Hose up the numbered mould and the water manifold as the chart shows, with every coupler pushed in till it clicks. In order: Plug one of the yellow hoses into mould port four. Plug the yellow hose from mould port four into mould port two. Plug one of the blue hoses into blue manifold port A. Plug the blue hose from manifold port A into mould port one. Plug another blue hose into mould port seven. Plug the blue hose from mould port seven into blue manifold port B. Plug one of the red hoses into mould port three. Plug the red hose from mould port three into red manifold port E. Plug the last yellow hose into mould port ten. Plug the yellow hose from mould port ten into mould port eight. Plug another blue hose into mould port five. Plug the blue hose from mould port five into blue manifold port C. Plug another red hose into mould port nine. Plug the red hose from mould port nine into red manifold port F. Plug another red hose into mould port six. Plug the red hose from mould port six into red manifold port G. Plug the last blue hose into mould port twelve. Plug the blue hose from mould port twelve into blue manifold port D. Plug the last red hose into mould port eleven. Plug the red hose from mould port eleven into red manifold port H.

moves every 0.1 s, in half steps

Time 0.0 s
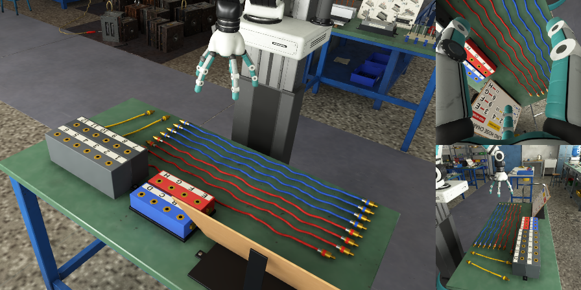C536 R513619494500600500582500442158t500410647i585472647m553573647r447573647l415472647e541494573

R499500504
R490508518500508500500t500504500i496501500m498497500r502497500l504501500
R473520541501520499500t500507500i493502500m496494500r504494500l507502500
R454534567501532499500t500510500i491503500m494492500r506492500l509503500
R438544588501544499500t500510500i491503500m494492500r506492500l509503500
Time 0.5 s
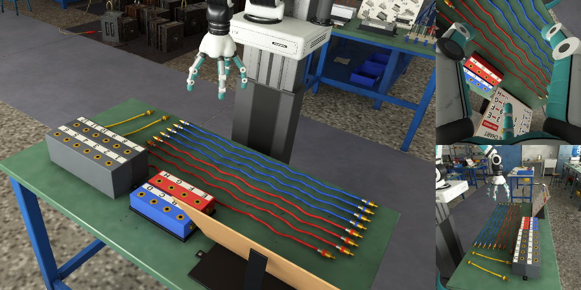C536 R506625504501600501570500428146t500419647i577475647m548565647r452565647l423475647e539494574

R429552602504550499500t500509500i490503500m494492500r506492500l510503500
R425556607506554500500t500506500i490504500m494491500r506491500l510504500
R424558608506556500500t500505500i490504500m494491500r506491500l510504500
R422558609504556501500t500505500i490503500m494491500r506491500l510503500
R422558609506554503500t500506500i490503500m494491500r507491500l510503500
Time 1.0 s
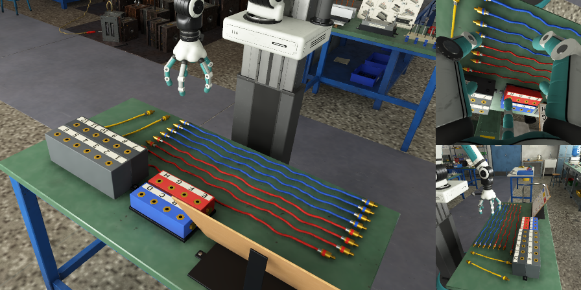C536 R485640532504600504525503403118t500430647i562480647m538552647r461552647l438480647e528495577

R424558611507554502500t500507500i489503500m493491500r507491500l511503500
R422558609507556502500t500508500i489503500m493491500r507491500l511503500
R422558609507556502500t500509500i489504500m493491500r507491500l511504500
R422558609508554503500t500509500i489504500m493491500r507491500l511504500
R422558609508554503500t500509500i489504500m493491500r507491500l511504500
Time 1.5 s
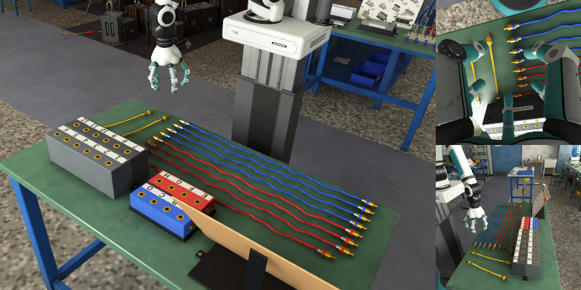C536 R464656562507600507474509404087t500443647i546485647m529539647r472539647l454485647e508503580

R425558604507552504500t500509500i489504500m493490500r507490500l511504500
R429560597507550504500t500510500i489504500m493490500r507490500l511504500
R448560573507538504500t500510500i489504500m493490500r507490500l511504500
R470558543506520503500t500511500m496495500r504495500
R488542520503508503500t500511499i494502499m496495499r504495499l506502499
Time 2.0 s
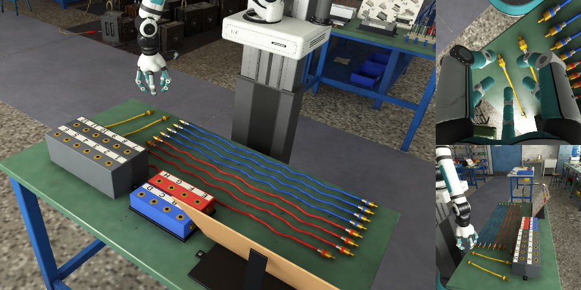C536 R451672581508599510444512418056t500458647i531490647m520527647r481527647l468490647e490515587

R498520507t500511499i495501499m497496499r503496499l505501499
Rt500511500
Rt500504499i493502498m496494498r504494498l507502498
Rt500500501i500500501m500500501r499500500l500500501
Rt500501500i501500500m500500501r499500500l500500501
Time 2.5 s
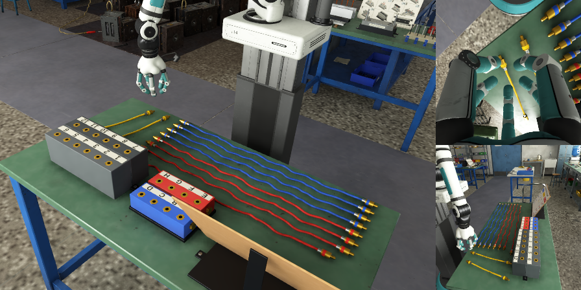C536 R450673581507599510443512418043t500468647i526491646m516522646r484522646l474491646e488517587

Rt500507498i493502497m496494497r504494497l507502497
Rt500517493i479507489m487482489r513483490l521507489
Rt500501499i499500500m500500499r500501500l500500499
Rt500495503i508497504m505507504r495507504l492497504
Rt500492504l487496506
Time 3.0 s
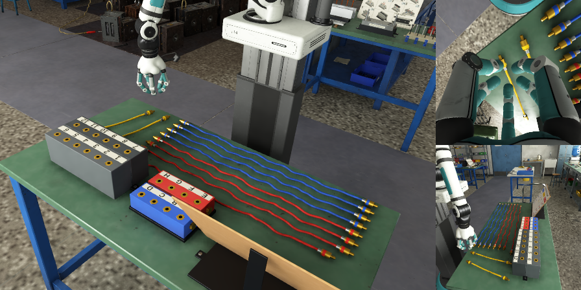C536 R450673581507599510443512418035t500472646i523492645m514520645r485520645l477492645e488517587

hold
hold
Rm501501500
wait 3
R504470507499504501500
R505444520499510501500
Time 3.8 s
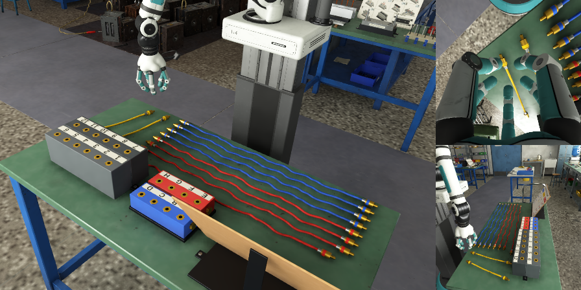C536 R450668582506599509441511420042t500471647i527491647m517523647r483523647l473491646e489515587

R508450557497514503500
R506472592497514503500
R506490609497514503500
R507498610499514501500
R507502610499512501500
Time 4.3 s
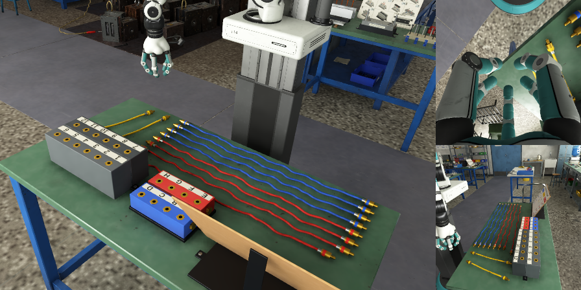C536 R452663607505600506431508428042t500471647i527491647m517523647r483523647l473491646e495509602

R510504610499512501500
R511504609499512501500
R507502605499512501500
R506502589500512503500
R506502569500508503500
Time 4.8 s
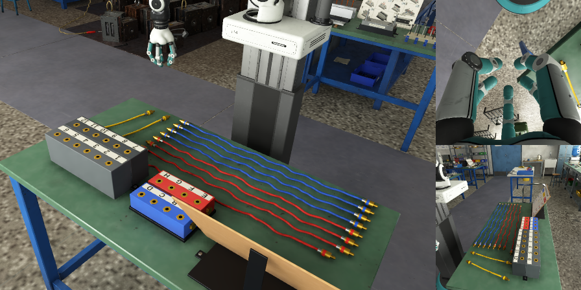C536 R454664633504600503424505436042t500471647i527491647m517523647r483523647l473491646e496510619

R505500540500504500500
hold
hold
hold
hold
hold
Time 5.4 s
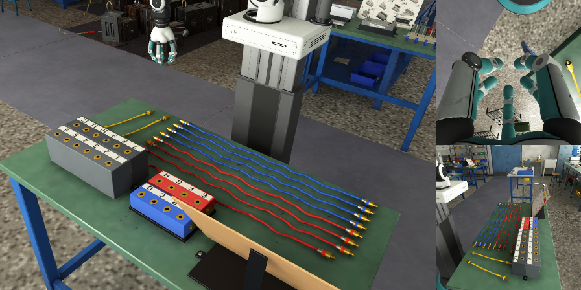C536 R454664636504600503423505437042t500471647i527491647m517523647r483523647l473491646e496510622

B502501500
B509504500
B520508500
B530512500
B538515500
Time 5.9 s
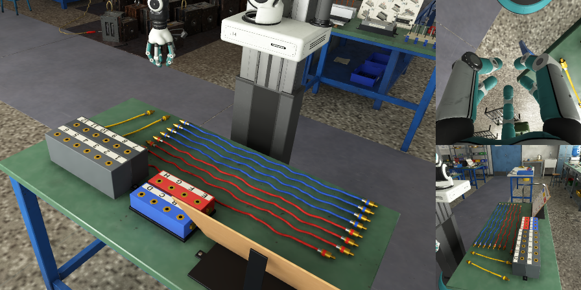C536 R452664629504600503423505437042t500471647i527491647m517523647r483523647l473491646e494510613

B544517500
B548519500
B550520500
B550520501
B547519501
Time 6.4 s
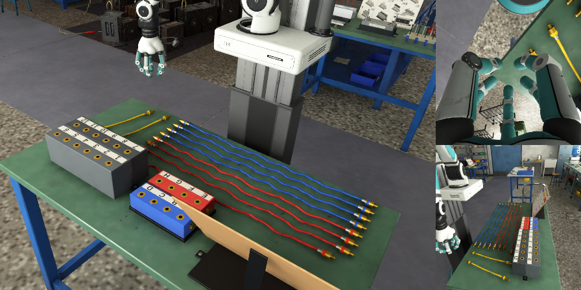C536 R445664601504600503423505436042t500471647i527491647m517523647r483523647l473491646e488510587

B541516500
B534513500
B526510500
B516507500
B506503500
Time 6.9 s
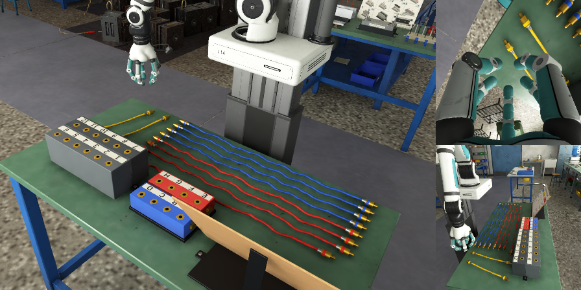C536 R441664584504600503423505436042t500471647i527491647m517523647r483523647l473491646e483510569

hold
hold
hold
hold
hold
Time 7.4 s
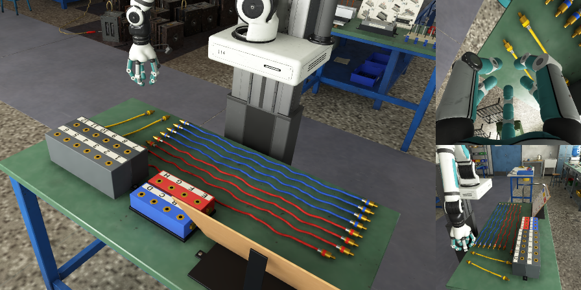C536 R441664584504600503423505436042t500471647i527491647m517523647r483523647l473491646e483510569

hold
R503504500
R504530501501500499500
R504558501504500496500
R503584503506500494500
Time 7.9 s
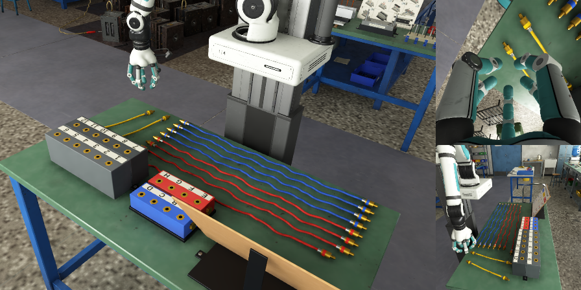C536 R441670584506600504423507437042t500471647i527491647m517523647r483523647l473491646e479515570

R504598501507500493500
R504588501
R504564501
R504534501
hold
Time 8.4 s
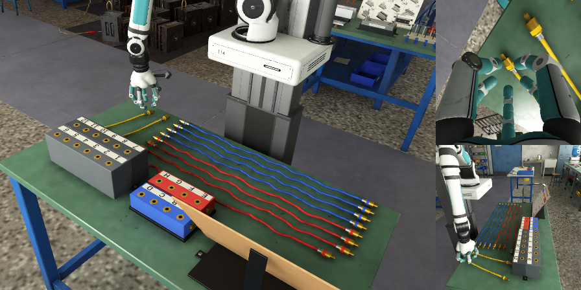C536 R442690584510599507423512437042t500471647i527491647m517523647r483523647l473491646e467530572

hold
hold
R501518501500498500500
R501536501
R503534500
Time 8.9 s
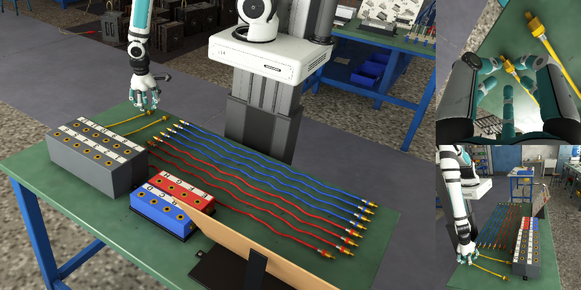C536 R442694584509599508424512436042t500471647i527491647m517523647r483523647l473491646e465534572

R503520500
R503512500
R504510501
R504510501
R504508504
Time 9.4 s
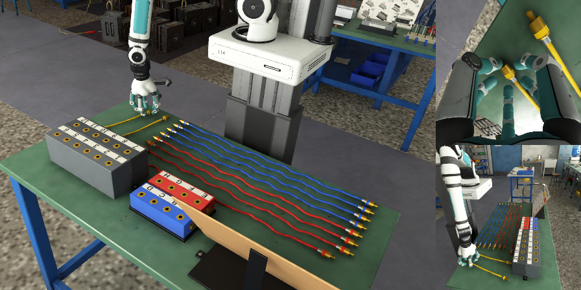C536 R442698584509599508424512436042t500471647i527491647m517523647r483523647l473491646e463537573

R504506504
R504504501
R503504500
hold
R501500501
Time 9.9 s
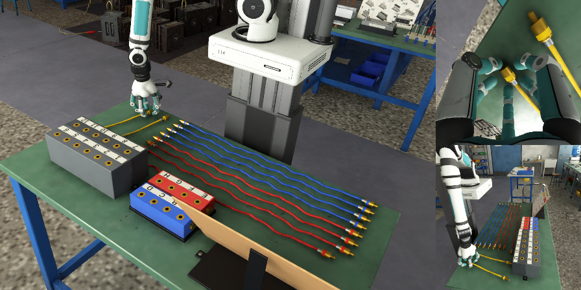C536 R443699584509599508424512436042t500471646i527491647m517523647r483523647l473491646e462538573

hold
R503500500500500500500
hold
R504500501496500504500
R506500503491500511500
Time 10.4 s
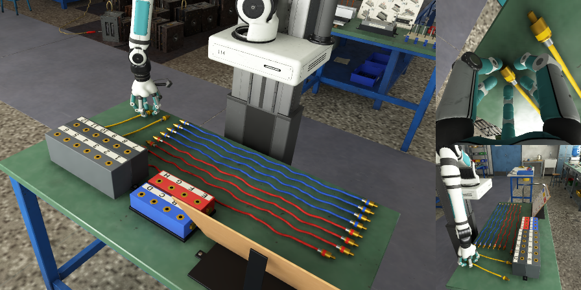C536 R442699584509599508424512436042t500471646i527491647m517523647r483523647l473491646e463538574

R506500503488500514500
R504500504490500513500
hold
R503500503497500503500
hold
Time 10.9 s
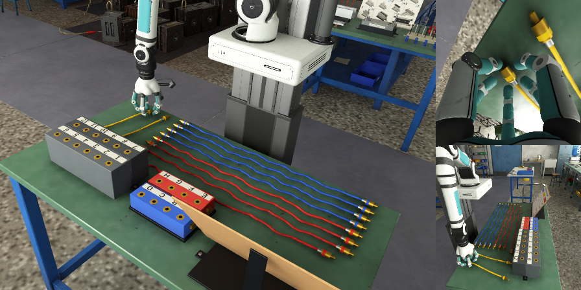C536 R443699585501600500423501436042t500471646i527491647m517523647r483523647l473491646e465537578

hold
hold
R503504500t500501501i498501500m499498500r501499500l501500500
R503506500t500504500i495502500m497496500r503496500l505501500
Rt500505500m497496500
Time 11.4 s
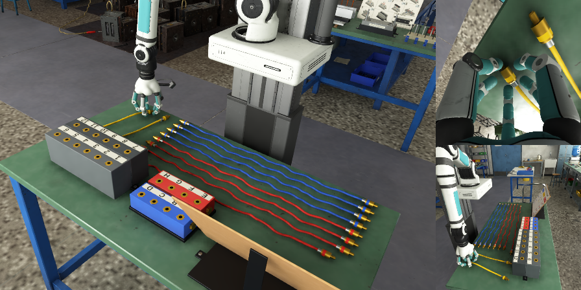C536 R443699585501600500423501436039t500473647i525492647m516522647r484522647l474491647e465537578

R501502501500500500500t500505500i495502500m497496500r503496500l505502500
R501502501t500505500i495502500m496496500r503496500l505502500
R503502500501500499500t500505500i495502500m499499500r503496500l505502500
R501500499506500494500t500505500i494502500r501499500l505502500
R500500497510500487500t500506500i494502500r500500499l505502500
